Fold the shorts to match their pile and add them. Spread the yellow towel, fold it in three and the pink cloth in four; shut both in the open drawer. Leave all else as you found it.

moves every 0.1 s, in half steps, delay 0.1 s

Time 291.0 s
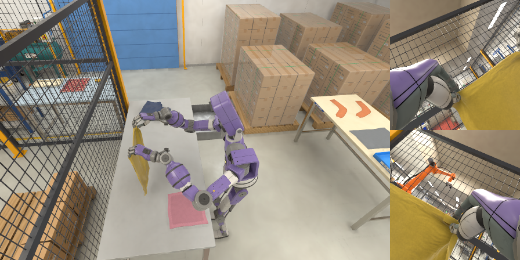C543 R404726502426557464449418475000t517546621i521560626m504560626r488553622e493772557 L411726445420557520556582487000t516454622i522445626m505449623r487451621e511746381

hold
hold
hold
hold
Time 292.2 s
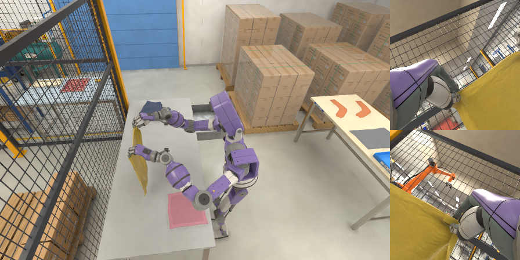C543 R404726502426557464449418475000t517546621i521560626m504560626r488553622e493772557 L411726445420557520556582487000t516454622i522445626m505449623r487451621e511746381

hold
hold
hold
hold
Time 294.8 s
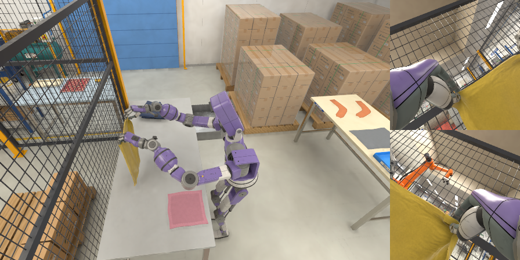C543 R383729529426558464448418475000t517546621i521560626m504560626r488553622e491761562 L389726472421557520556582486000t516454622i522445626m505449623r487451621e494743411

R501528530 L507528529
R512536523 L518538522
R520538516 L522538517
R525540513 L527538511
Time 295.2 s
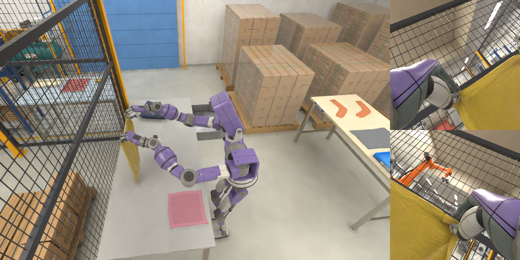C543 R383735535426557464448418475000t517546621i521560626m504560626r488553622e493764565 L389732478420557520556582486000t516454622i522445626m505449623r487451621e493746415

R529538511 L531538507
R531536507 L534536506
R534534506 L536534506
R534532506 L536530506
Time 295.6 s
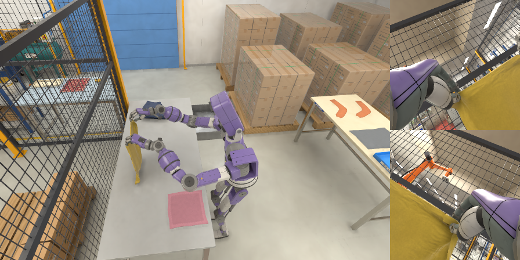C543 R389743538426557465448418475000t517546621i521560626m504560626r488553622e500771570 L396740480420557520556582486000t516454622i522445626m505449623r487451621e495754412

R535532508 L538530506
R538530506 L538530506e512520483
R540526506 L538528506
R540526506 L540526506
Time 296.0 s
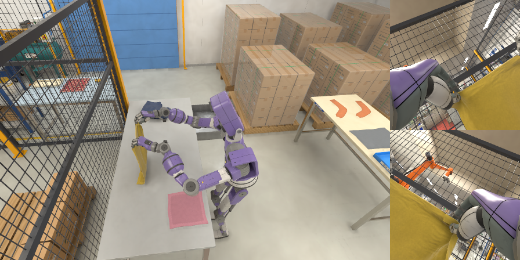C543 R397750539426557465448418475000t517546621i521560626m504560626r488553622e507778575 L404747482420557520555582486000t516454622i522445626m505449623r487451621e498760409

R538528506 L542530507
R538528504 L540528504
R540526506 L540526504
R540526506e543510527 L540526506
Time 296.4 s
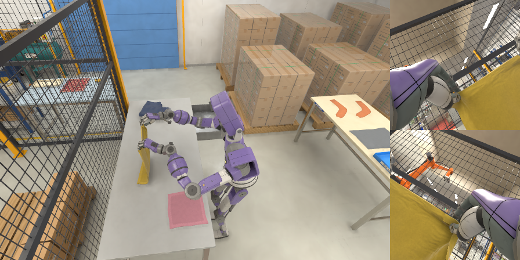C543 R405756540426557464448418475000t517546621i521560626m504560626r488553622e516782580 L413753483420557520555582486000t516454622i522445626m505449623r487451621e501766406

R540528506 L540528506
R540530504 L540530504e513518487
R538528504 L538530504
R538530504 L538530504
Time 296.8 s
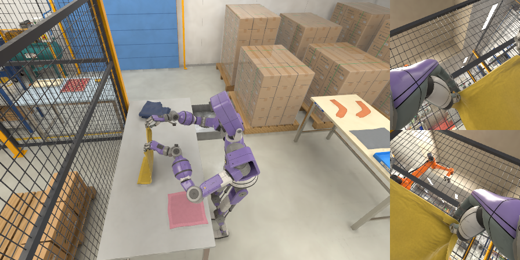C543 R414762541426557464448418475000t517546621i521560626m504560626r488553622e526785585 L422759484420557520556582486000t516454622i522445626m505449623r487451621e503771404

R536532504 L538532504
R538532504 L538532504
R538530504 L536532504
R536530504 L536530504
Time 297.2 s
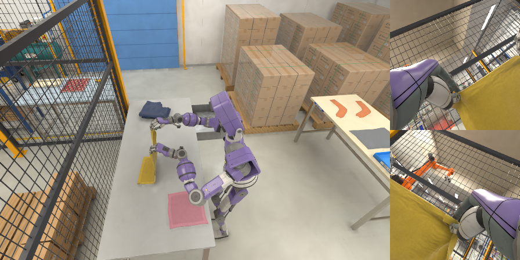C543 R422769542426557464448418475000t517546621i521560626m504560626r488553622e535787588 L430766485420557520556582486000t516454622i522445626m505449623r487451621e507777402

R536532504 L538532504e515518494
R536532504 L538532504
R536532506e543502509 L538532504
R536532506e541498511 L538532504
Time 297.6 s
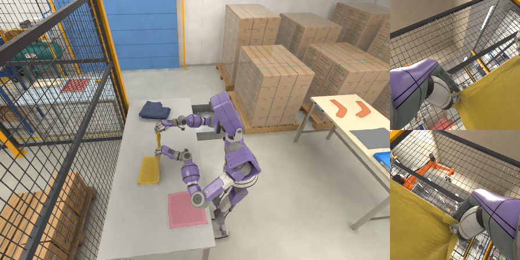C543 R430775543426557464448418475000t517546621i521560626m504560626r488553622e545789590 L438773486420557520555582486000t516454622i522445626m505449623r487451621e511782401

R536532504e543494513 L536532504
R536532504e541488515 L536532504
R536532504e540478518 L538530504
R536532506e535462526 L536532504
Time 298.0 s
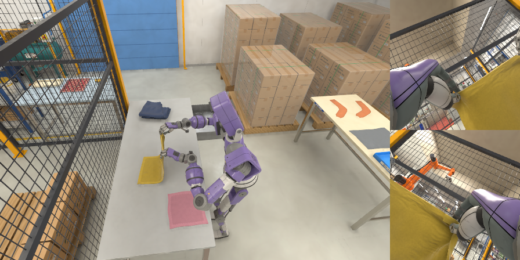C543 R438782544426557464448418475000t517546621i521560626m504560626r488553622e554787592 L446780487420557520556582486000t516454622i522445626m505449623r487451621e515787401

R536532506e525430543 L536534504
R536534504e516424542 L536534504
R534534502e517448526 L536532504
R530526503e515468514 L532526503
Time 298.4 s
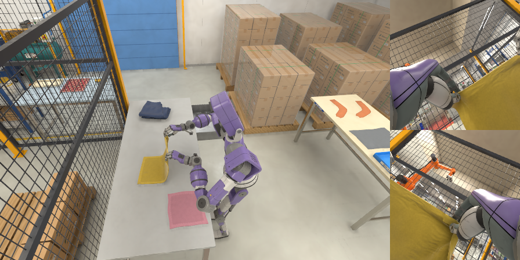C543 R446790545426558464448418475000t517546621i521560626m504560626r488553622e560775600 L454787488421557520556582486000t516454622i522445626m505449623r487451621e520792400

R526526503e513480507 L528528503
R520520502e512490503 L520520502
R514512502e508492503 L514512502
R508508501e504494502 L506508501
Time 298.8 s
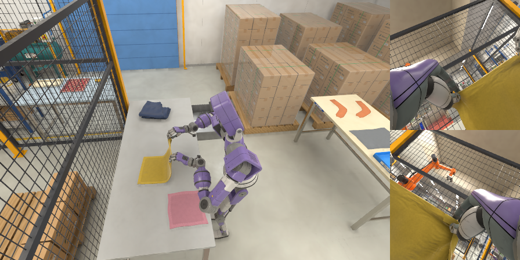C543 R452795545426557464448418475000t517546621i521560626m504560626r488553622e563770602 L461792488420557520555582486000t516454622i522445626m505449623r487451621e524795401

Re502500500
L500500500
hold
hold
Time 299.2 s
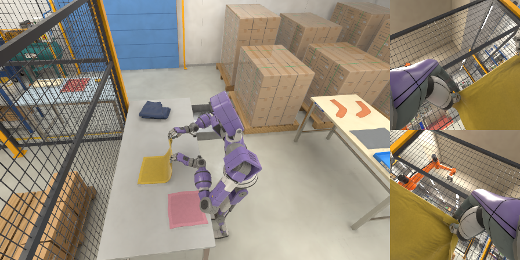C543 R453796545426558464448418475000t517546621i521560626m504560626r488553622e564769602 L461794488421557520556582486000t516454622i522445626m505449623r487451621e524796401

hold
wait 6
R498500500 L500500498
L498500498 B499499500
R496500498 L496500496 B498498500
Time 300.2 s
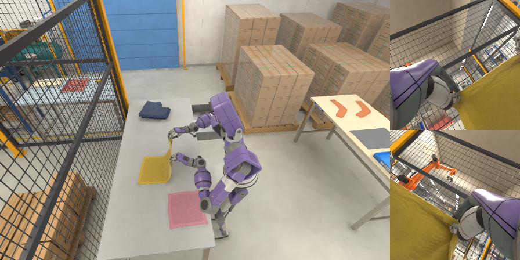C543 R453796545426557464448418475000t517546621i521560626m504560626r488553622e564770602 L461793488420557520556582486000t516454622i522445626m505449623r487451621e524796400

R496500498 L496500496 B497498500
R494500495 L494500495 B497498500
R495500493 L493500493 B497497500
R493500493 L493500491 B496497500
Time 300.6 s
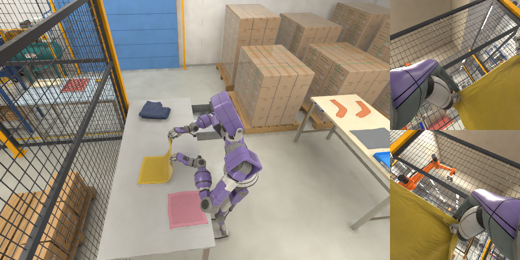C543 R453796546426558464448418475000t517546621i521560626m504560626r488553622e564771602 L461793488420557520556582486000t516454622i522445626m505449623r487451621e525796401

R491502493 L493500493 B495496500
R491500491 L491498491 B495495500
R489498491 L489500489 B494495500
R487500491 L487500489 B493495500
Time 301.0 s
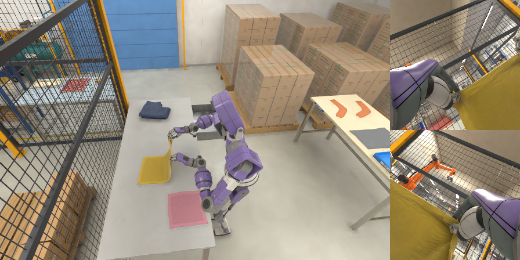C543 R453796546426557464448418475000t517546621i521560626m504560626r488553622e565775603 L461793488420557520556582486000t516454622i522445626m505449623r487451621e527795401

R489500487 L487498487 B493494500
R487500487 L488498485 B493494500
R485500488 L487500487 B492494500
R484500484 L484500484 B491493500
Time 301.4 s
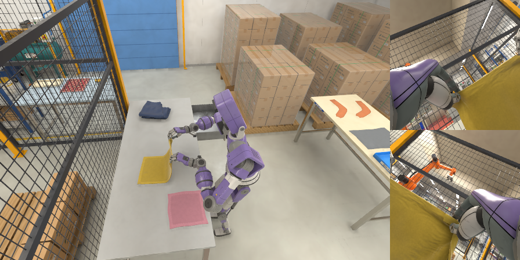C543 R453796546426557464448418475000t517546621i521560626m504560626r488553622e567783601 L461793488420557520556582486000t516454622i522445626m505449623r487451621e530794401

R486498482 L484500482 B491492500
R486498484 L484500484e498484486 B491492500
R482500484 L482500482 B490492500
R480502482 L480500480 B490492500
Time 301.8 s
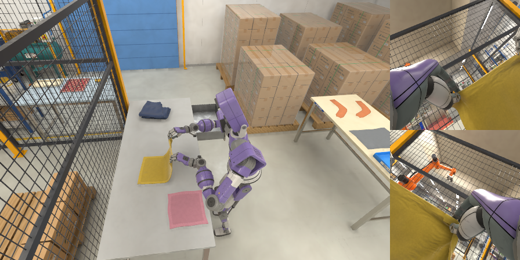C543 R453796546426557464448418475000t517546621i521560626m504560626r488553622e569796594 L461793489420557520556582486000t516454622i522445626m505449623r487451621e534791402

R482502482 L482500482 B490491500
R480498480 L480500480 B489491500
R480500482 L480500480 B488491500
R478500479 L480500478 B488490500
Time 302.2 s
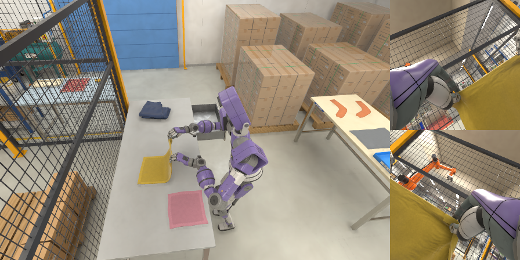C543 R453796546426558464448418475000t517546621i521560626m504560626r488553622e569802592 L461793489420557520556582486000t516454622i522445626m505449623r487451621e538789404

R478498478 L478500478 B488489500
R478500479 L476500477 B488489500
R476502479 L476498477 B487490500
R476500477 L478498478 B487490500
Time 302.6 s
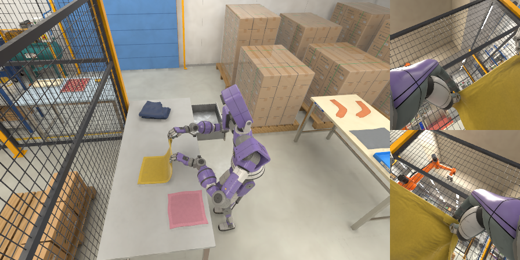C543 R453796546426558464448418475000t517546621i521560626m504560626r488553622e568806591 L461793489420557520556582486000t516454622i522445626m505449623r487451621e543787406

R477498473 L477500473e498482486 B487489500
R476498477 L477500475 B487489500
R476500479 L476500477 B487489500
R476502477 L476500477 B487489501
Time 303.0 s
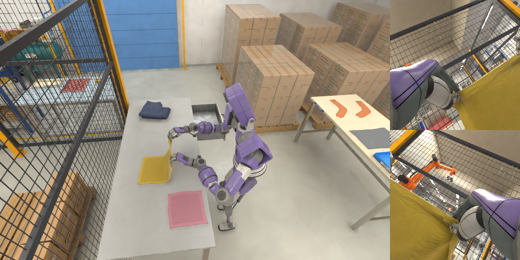C543 R452796546426557464448418475000t517546621i521560626m504560626r488553622e568808590 L461793489420557520556582486000t516454622i522445626m505449623r487451621e548784409

R477498475 L477500475 B487489501
R477500475 L475500475 B486489500
R476500477 L477500475 B486489500
R476500477 L477500475 B487489500
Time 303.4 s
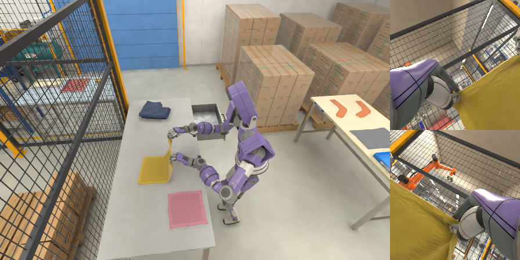C543 R452796546427558464448418475000t517546621i521560626m504560626r488553622e567810590 L461793489420557520556582486000t516454622i522445626m505449623r487451621e554782413

R477498475 L477498475 B487489500
R476500477 L475500475 B487489500
R476500477 L477500475 B487489500
R476500477 L478500477 B487489500
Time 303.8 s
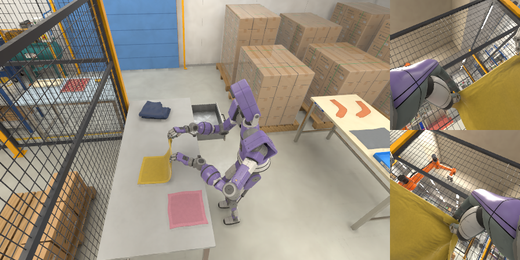C543 R452796546427558464448418475000t517546621i521560626m504560626r488553622e567810590 L461793489420557520556582486000t516454622i522445626m505449623r487451621e559781417

R476500477 L476498477 B487490500
R478498479 L478498477e494486495 B487490500
R478500477 L478500477e494488495 B488490500
R478500477 L478500477 B488490500
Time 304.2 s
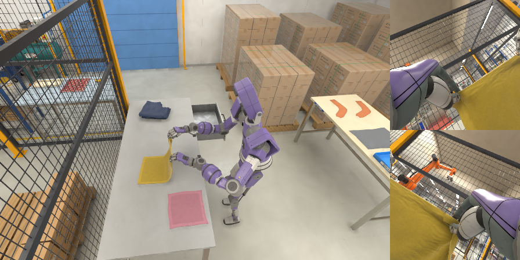C543 R452796547426558464448418475000t517546621i521560626m504560626r488553622e567810591 L461793489420557520556582486000t516454622i522445626m505449623r487451621e564779421

R478500479 L478502479 B488490500
R478498479 L478498477 B488490500
R480500480 L480500480 B489491500
R480500482 L482500482 B489491500
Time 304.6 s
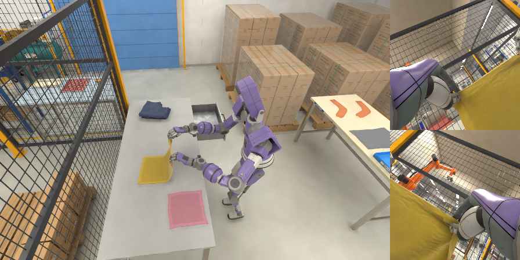C543 R452796547426557464448418475000t517546621i521560626m504560626r488553622e567809591 L461793489420557520556582486000t516454622i522445626m505449623r487451621e568778426

R482500482 L482500480 B490491500
R482500482 L480500480 B490491500
R482500484 L484500484 B490492500
R484500484 L484500484 B491493500
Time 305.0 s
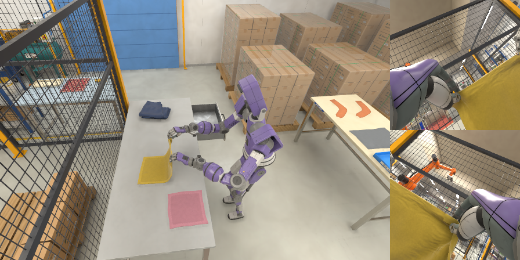C543 R452796547426557464448418475000t517546621i521560626m504560626r488553622e568807592 L461793490420557520556582486000t516454622i522445626m505449623r487451621e571778431

R486498484 L486500482 B492493500
R486500484 L486500484 B492493500
R485502486 L485502486 B492494500
R487500489 L487498487 B492494500
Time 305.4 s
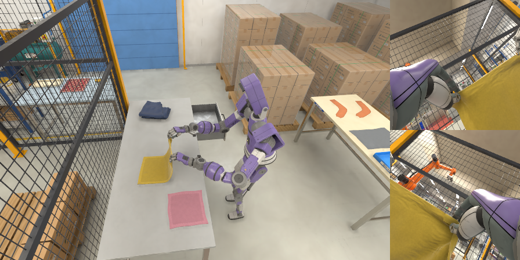C543 R452796547426558464448418475000t517546621i521560626m504560626r488553622e568806593 L461793490420557520556582486000t516454622i522445626m505449623r487451621e574779435

R489500489 L487498487 B493494500
R489498489 L489500489 B494495500
R489500491 L489502491 B495496500
R491500491 L491502491 B495496500
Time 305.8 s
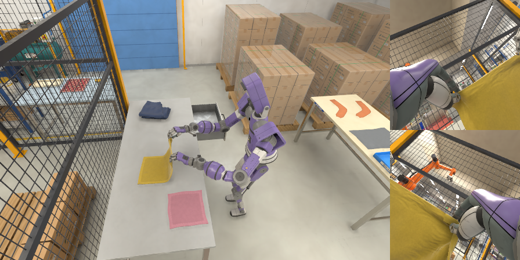C543 R452796547426557464448418475000t517546621i521560626m504560626r488553622e568804594 L461793490420557520556582486000t516454622i522445626m505449623r487451621e576779439

R491500491 L493500491 B495496500
R493500493 L495498493 B496497500
R494500495 L495500493 B497497500
R496502496 L495500493 B498498500
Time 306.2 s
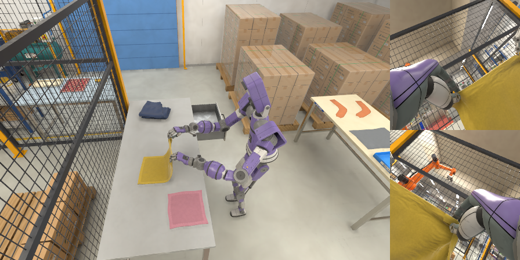C543 R452796547426557464448418475000t517546621i521560626m504560626r488553622e568803594 L461793490420557520556582486000t516454622i522445626m505449623r487451621e578779442

R496500496 L496500496 B498498500
L498498498
R498498500
hold
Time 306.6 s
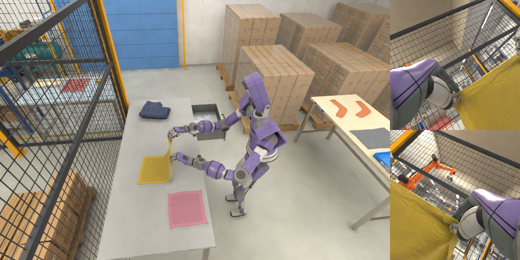C543 R452796547426557464448418475000t517546621i521560626m504560626r488553622e568803594 L461793490420557520556582486000t516454622i522445626m505449623r487451621e578779443

hold
hold
L500500500
hold
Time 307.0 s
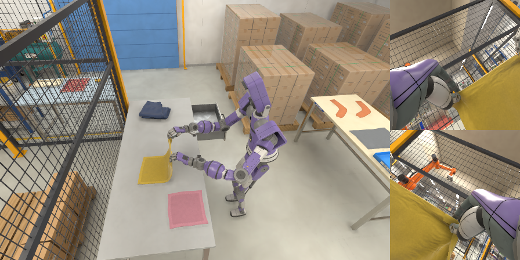C543 R452796547426558464448418475000t517546621i521560626m504560626r488553622e568803594 L461793490420557520556582486000t516454622i522445626m505449623r487451621e578779443

hold
hold
hold
hold
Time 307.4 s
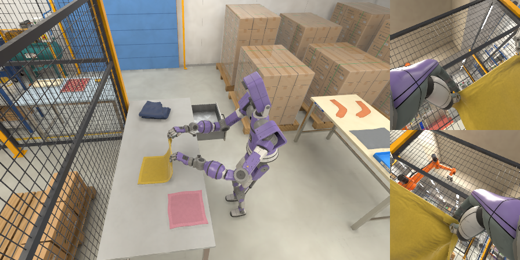C543 R452796547426558464448418475000t517546621i521560626m504560626r488553622e568803594 L460793490420557520556582486000t516454622i522445626m505449623r487451621e578779443

hold
E500511
E500533
E500553
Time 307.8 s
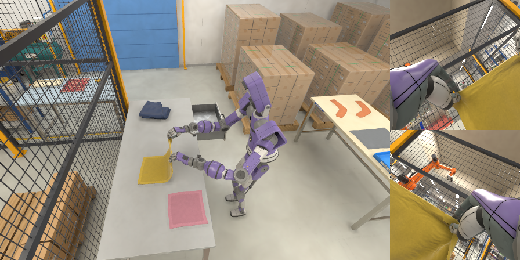C543 R452796547426558464448418475000t517546621i521560626m504560626r488553622e568803595 L461793490420557520556582486000t516454622i522445626m505449623r487451621e578780443

E500558
E500542
hold
hold
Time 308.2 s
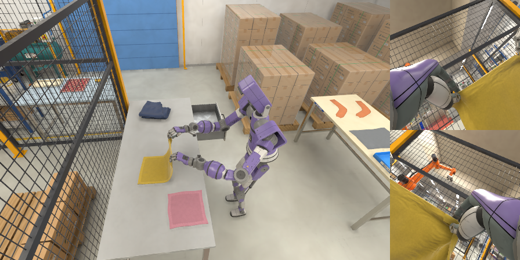C543 R452796547426558464448418475000t517546621i521560626m504560626r488553622e568803595 L461793490420557520556582486000t516454622i522445626m505449623r487451621e578779443

hold
hold
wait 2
R506504501 L506504501
R512508501 L512510501
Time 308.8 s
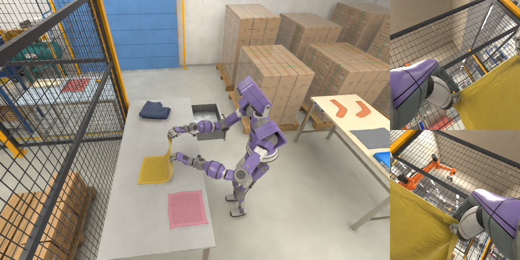C543 R452796547426557464448418475000t517546621i521560626m504560626r488553622e568803594 L461793490420557520556582486000t516454622i522445626m505449623r487451621e578779443

R520516502 L520516502
R528522503 L528520501
R534524504 L534526502
R536528504 L538528504
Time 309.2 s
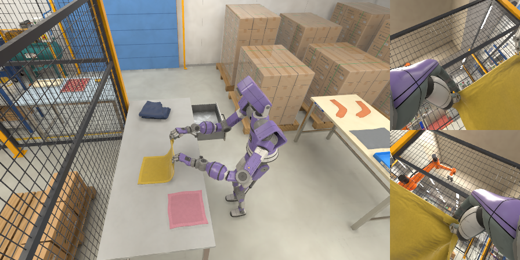C543 R457800548426558464448418475000t517546621i521560626m504560626r488553622e572806595 L466797490420557520556582486000t516454622i522445626m505449623r487451621e581782442

R536530504 L538530504
R538532504 L538532504
R538530504 L538530504e529514491
R538530504 L538530504
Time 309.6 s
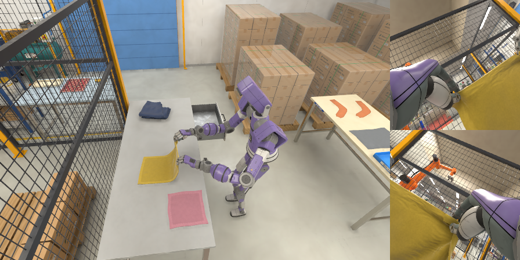C543 R465806548426558464448418475000t517546621i521560626m504560626r488553622e580810597 L474804491420557520556582486000t516454622i522445626m505449623r487451621e588787440

R538530504 L538532504
R538530504 L538532504
R536530504 L538530502
R538532504 L538532504
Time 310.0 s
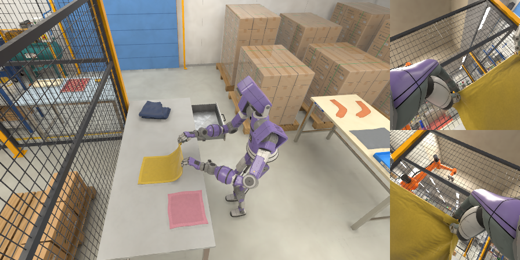C543 R474812549426557464448418475000t517546621i521560626m504560626r488553622e588813600 L482811492420557520556582486000t516454622i522445626m505449623r487451621e595790439

R538530504 L538532504
R536530504 L538530504e525506495
R536530504 L538532504
R538530504 L538532504
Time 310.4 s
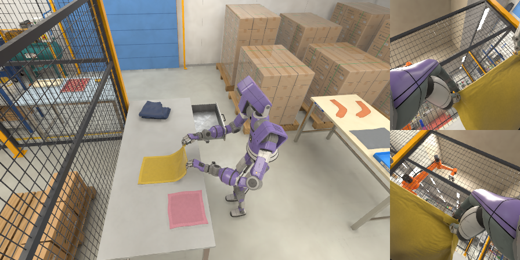C543 R482819550426557464448418475000t517546621i521560626m504560626r488553622e596815603 L491818493420557520555582486000t516454622i522445626m505449623r487451621e601793438

R538532504 L538532504
R538532504 L538532504
R536530504 L536532504
R536530504 L536532504
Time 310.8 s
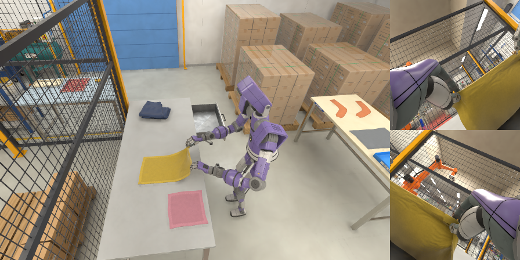C543 R490826551426557464448418475000t517546621i521560626m504560626r488553622e603816607 L499825494420557520556582486000t516454622i522445626m505449623r487451621e607795438

R536530504 L538530504
R538530504 L540532504
R538530504 L538530502
R538532504 L538532502
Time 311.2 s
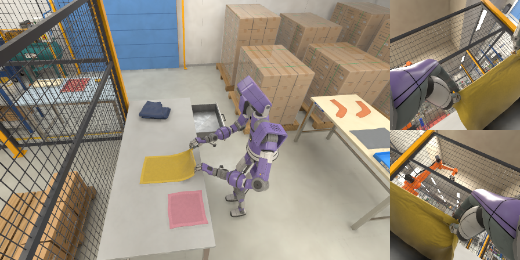C543 R498832552426558464448418475000t517546621i521560626m504560626r488553622e609816610 L507831495420557520556582486000t516454622i522445626m505449623r487451621e612796438

R536530504 L536532504
R536530504 L536532504
R536532504 L538532504
R536532504 L538532504
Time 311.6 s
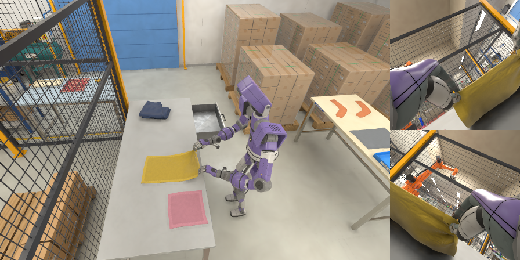C543 R506839553426557464448418475000t517546621i521560626m504560626r488553622e615815614 L515838495420557520555582486000t516454622i522445626m505449623r487451621e616797438

R538534504 L536534504
R536532506 L536534504
R536532504e510494517 L536534504
R534532504e506494515 L534534504
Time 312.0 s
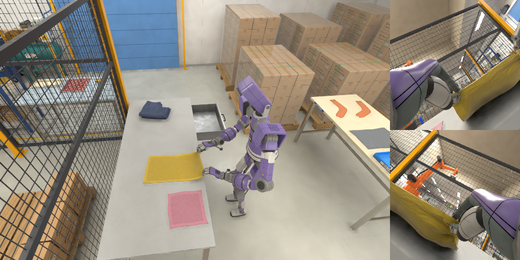C543 R514846553426557464448418475000t517546621i521560626m504560626r488553622e619814616 L523845496420557520555582486000t516454622i522445626m505449623r487451621e620799439

R534536504e509496509 L534536504
R532534504e510498503 L532536504
R528534503 L530536503
R524528503 L524530503
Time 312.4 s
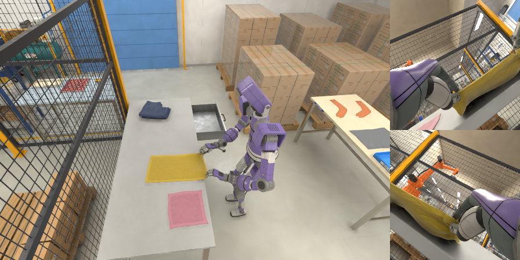C543 R521853554426557464448418475000t517546621i521560626m504560626r488553622e621813618 L530853497420557520556582486000t516454622i522445626m505449623r487451621e622801441

R518522502 L516522502
R512516501 L512516501
R506508501
L502502500
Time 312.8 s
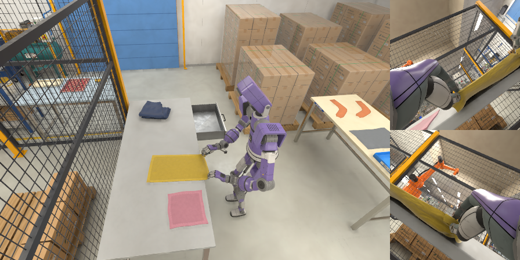C543 R525858554426557464448418475000t517546621i521560626m504560626r488553622e621813618 L534858497420557520556582486000t516454622i522445626m505449623r487451621e623802443

hold
hold
R502500502500502504500t502518491i499481492m501490495r500501500 L502504500500500502500t502480490i498517492m500504498r500499500
R504500504497504506500t500506498i499488496m501494497r500504500 L504508502502498504500t500491497i499510496m500501500r500496500
R506500503497504506500t499488503i500502499m500504499r500511500 L504508502501496506500t499509502i499496499m500491502r500486501
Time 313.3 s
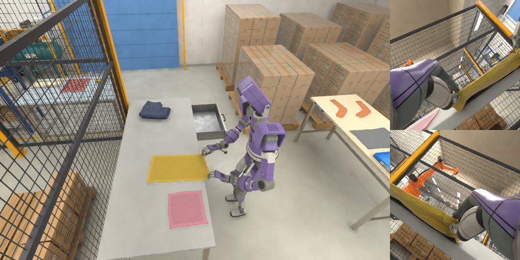C543 R525858555426557465449418475000t517546621i521560626m504560626r488553622e622813618 L534858497420557520555582486000t516454622i522445626m505449623r487451621e623803443

R508500503497504506500t498487504i500500499m500501499r500507500 L506506503501496506500t499510503i499498500m500494502r500492500
R512502503497504506500t499481503i500506499m500506499r500508500 L508506503501496506500t498518503i499494499m500488502r500492500
R516504502497504506500t499491502i500503501m500502500r500503500 L510504503501494506500t498510502i500498500m500495501r500498500
R520502502497504506500t500492500i500507500m500506500r500507500 L512504503501496506500t499509500i500494500m500493500r500493500
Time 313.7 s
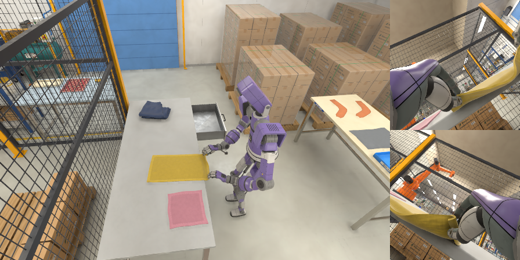C543 R527858556422553466452415479015t515532624i521562625m504563625r488562622e623813617 L535859498417553518551585489008t515464624i521441625m504441625r487441622e624805446

R522502502498504504500t500499500i500502500m500502500r500503500 L512502503502496504500t500501500i500499500m500499500r500497500
R522504502500504504500t500494500i500507500m500507500r500508500 L514502504500496504500t500505500i500494500m500494500r500493500
R522504502500504504500t500499500i500502500m500502500r500502500 L514502504t500501500i500498500m500499500r500498500
R522504502t500494500i500506500m500506500r500506500 L512504501500498502500t500506500i500493500m500494500r500493500
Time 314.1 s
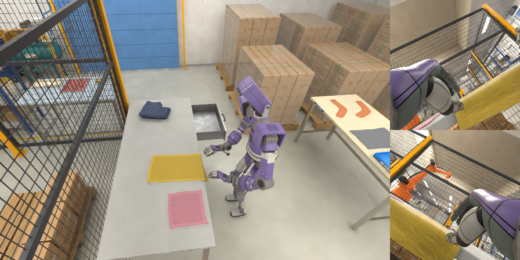C543 R531858556419549467455413481028t515525625i521568625m504568625r488568622e626813616 L537860499414549515549587491021t515471625i521436625m504435626r487435622e625806448

R522504502498502502500t500499500i500501500m500501500r500501500 L512502501502496504500t500501500i500499500m500499500r500499500
R522504502498502504500t500493500i500507500m500506500r500507500 L514502504t501506500i500494500m500494500r500494500
R522504502500502504500t500498500i500502500m500501500r500502500 L514502504500498502500t501501500i500499500m500499500r500499500
R522504502500504504500t500494500i500505500m500505500r500505500 L514502502500498504500t500506500i500494500m500494500r500494500
